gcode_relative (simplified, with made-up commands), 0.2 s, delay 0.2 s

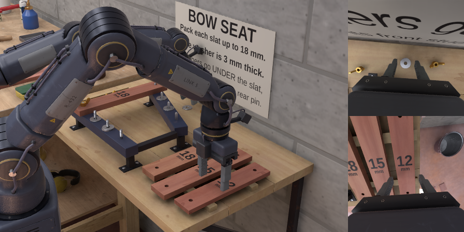R 486 -361 62, 0 0 -100, 5 -100 0, 70. L 742 99 37, 24 1 -97, 5 -100 0, 48. Base. Camera -152 -1135 735, 50 74 -45, 83 -56 -1

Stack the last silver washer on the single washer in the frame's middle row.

T2 G91 G1 X0.6 Y0.4 Z-8.1
